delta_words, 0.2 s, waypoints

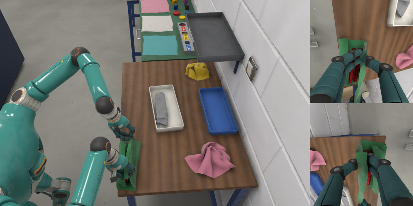R -121 955 471, 33 95 2, -94 33 -6, 0, tips 0 -7 146, 12 3 147, -12 5 148. L -131 947 659, 32 95 2, 94 -33 5, 0, tips 0 7 147, 12 -5 148, -12 -5 148. Base. Camera 1045, -1 74 68, 100 1 0

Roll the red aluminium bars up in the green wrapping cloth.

R right 17 up 7 near 1 tipnear 1 tipleft 3t500511495i500493497m500491496 L right 16 up 7 away 3 tipnear 1 tipleft 3t500489495i500510496m500510496 B500500500
